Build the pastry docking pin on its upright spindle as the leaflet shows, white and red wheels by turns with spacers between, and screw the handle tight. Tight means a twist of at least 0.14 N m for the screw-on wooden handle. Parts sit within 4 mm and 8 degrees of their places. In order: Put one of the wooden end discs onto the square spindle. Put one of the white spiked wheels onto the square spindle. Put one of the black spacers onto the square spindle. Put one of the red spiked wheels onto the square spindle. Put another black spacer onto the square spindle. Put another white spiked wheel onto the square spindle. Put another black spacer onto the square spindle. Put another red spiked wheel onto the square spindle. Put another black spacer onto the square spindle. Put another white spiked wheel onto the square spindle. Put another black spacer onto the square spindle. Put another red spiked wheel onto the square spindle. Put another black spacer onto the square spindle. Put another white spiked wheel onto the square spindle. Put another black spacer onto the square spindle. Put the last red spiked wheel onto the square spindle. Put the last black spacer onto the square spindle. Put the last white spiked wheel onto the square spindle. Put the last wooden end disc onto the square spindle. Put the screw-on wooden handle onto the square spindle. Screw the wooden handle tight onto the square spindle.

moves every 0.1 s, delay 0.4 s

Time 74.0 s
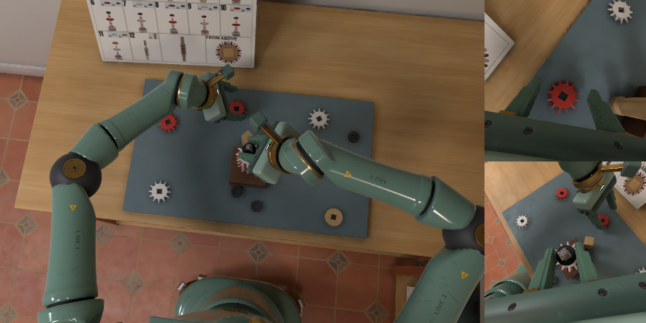C576 R495724307449582527547501588029e588681263 L489767351555582517530500405070e415699288

L500507499
L500502499
hold
R500499500500500500514 L500500500500500500460
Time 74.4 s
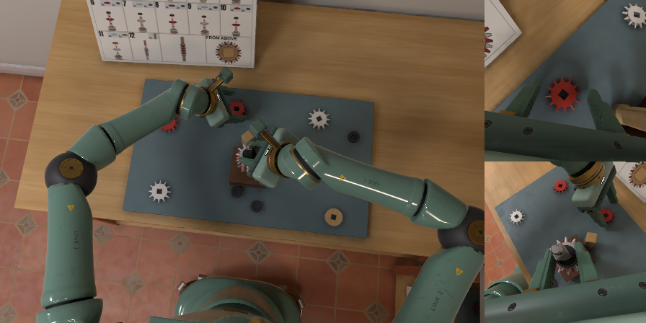C576 R495732307449582527547500588029e589685263 L488770351552582525543500410070e414698288

L500500500500500500460
L500499499500500500460
L500499499500500500490
L500499500500500500490
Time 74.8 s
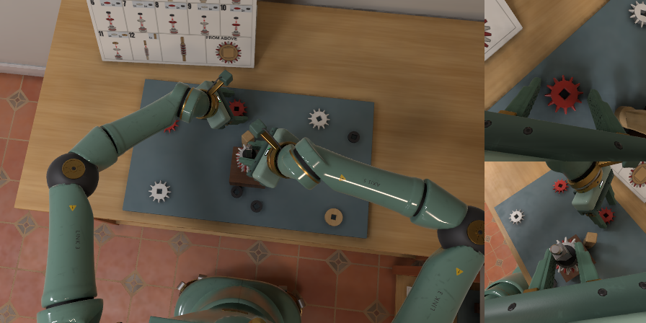C576 R495732307449582527547501588029e589685263 L488772351551582526545500411070e414699288

L500500500500500500490
hold
L500499499
hold
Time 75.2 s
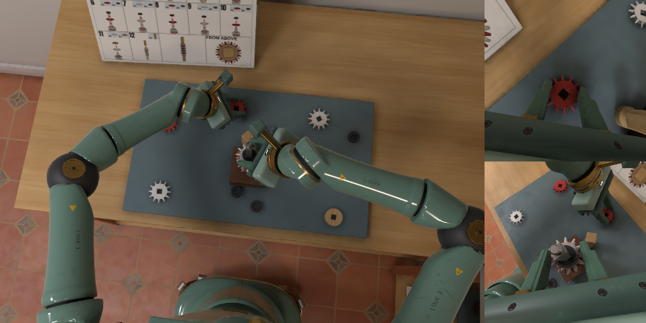C576 R495732307449582527547501588043e589685263 L489772351551582526545500411039e414699288

hold
hold
R508494495 L500490499e499489501
R517490492 L500478497
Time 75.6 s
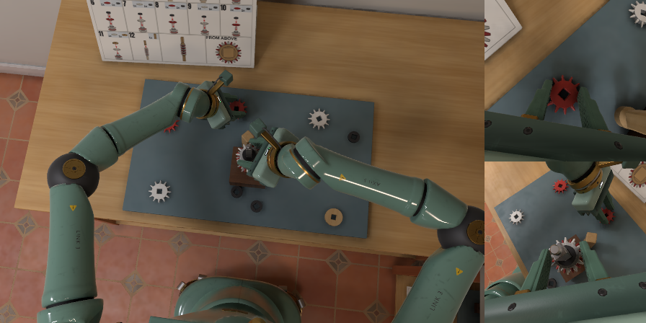C576 R495732307449582527547501588043e589685263 L489772351551582526546500411039e414699288

R531492497501499500500 L502464492
R540499506500497499527 L503456486500501501500
R540510518500496499500 L503452483
R535520528500496500500 L503451481499501500500
R533525533499495500500 L503450481499501500500
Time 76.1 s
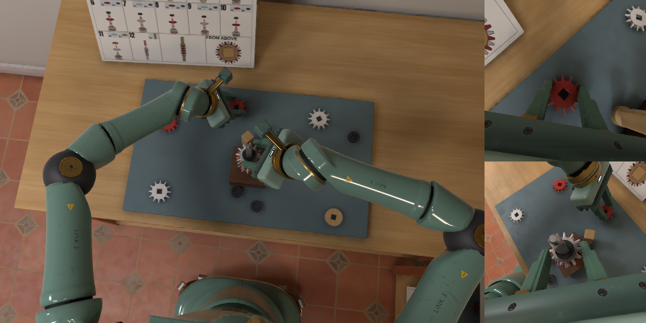C576 R498730306449582527547500588043e592684261 L489768350551582526546500411039e413695288

R533525534499495500500 L504450481500502500500
R534525533500496499500 L504450480
R533524533501496499500 L504450480499501500500
R532524533501495500500 L504450480499501500500
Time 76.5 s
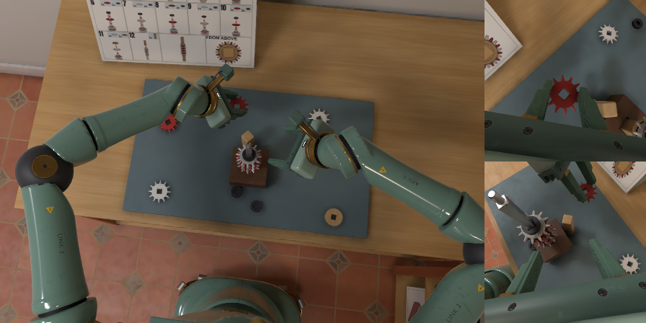C576 R514734313448582525543500590070e599688255 L490748344551582526545500411039e408680287

R531523532500496500500 L504451480
R525519525500497499500 L505456476500502500500e496473488
R517512517501498499500 L506465471
R508505508 L506478467
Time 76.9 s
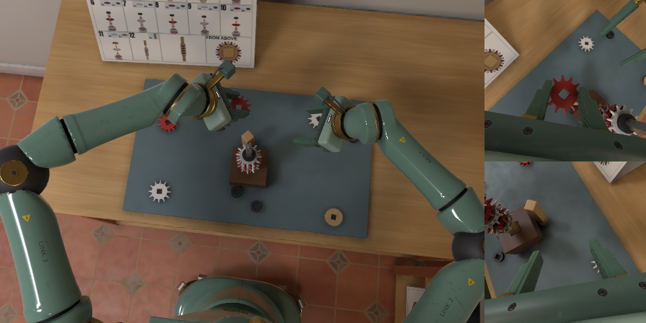C576 R528744329446582520536501593070e597694257 L492727336552582526544500410039e404667283

L506489466
L506497468499501500500
R500499500 L506502471
L504507479
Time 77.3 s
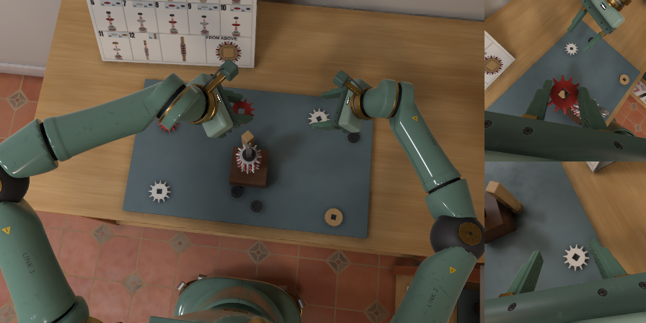C576 R539753340445582517531501595070e590698262 L494709326552582525542500409039e402656278

L502511489
L500511496
L500510499
hold
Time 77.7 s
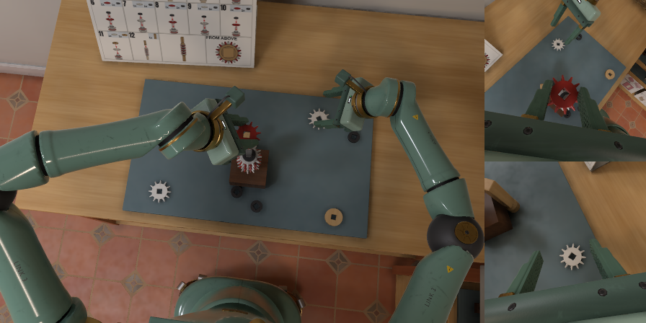C576 R539753341445582518531500595070e589698262 L497706312552582524542500409039e401651275

hold
hold
L499501499
L500503499
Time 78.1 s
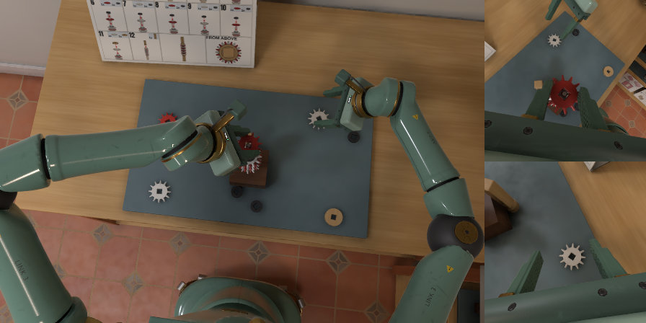C576 R539753341445582518531500595070e589698262 L498711310553582523541499409039e401652275

L500504499
L500505499
L500505499
L500504500
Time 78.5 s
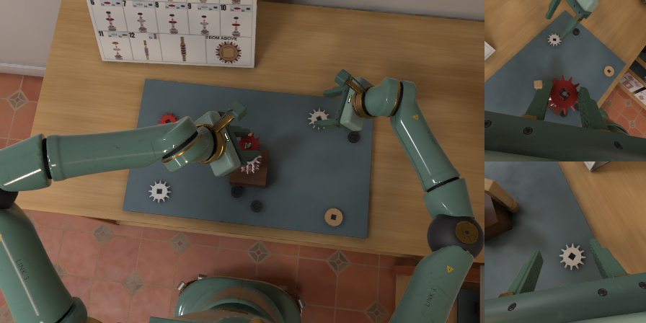C576 R539753341445582518531500595070e589698262 L498712310553582523541500409039e401652276

L500503500
hold
hold
hold
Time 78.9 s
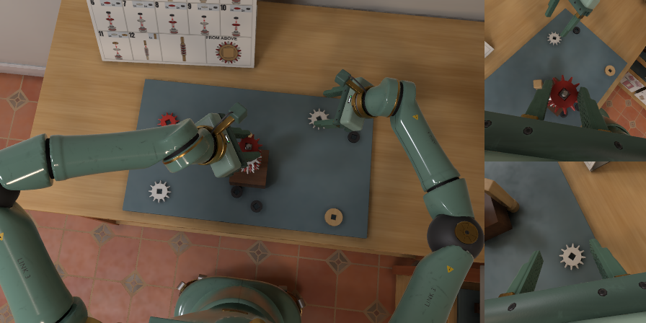C576 R539753341445582518531500595070e589698262 L498714309553582523541499409039e401653276

L500508499e504498500
L500518499e503504503
L500526499e502510506
L499528499e504512507
L499522499e504508505
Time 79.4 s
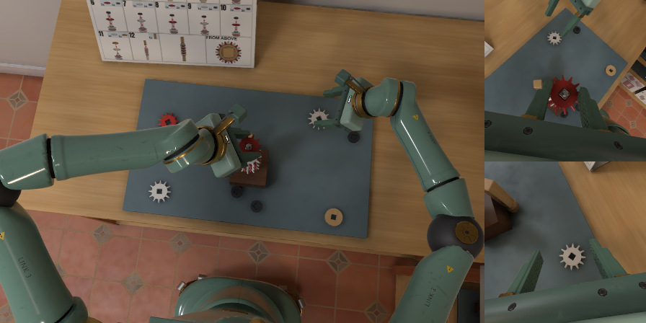C576 R539753341445582518531500595070e589698262 L498715310553582523541500409039e401653276

L500514499
L500506499
L499502499500500500531
hold
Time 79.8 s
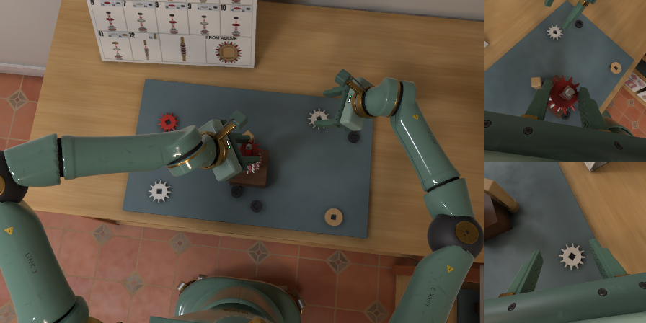C576 R539753341445582518531500595070e589698262 L498725310553582523541499409039e403657278

hold
hold
hold
hold
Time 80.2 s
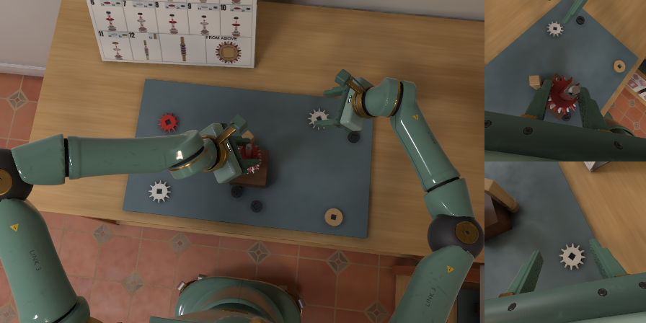C576 R539753341445582518531500595070e589698262 L498729309553582523541500409053e404658279

L493494496
L484488491500499501500
L477482481500496501500
L476478471500493502473
L482479463499488503500
L491483459498484504500
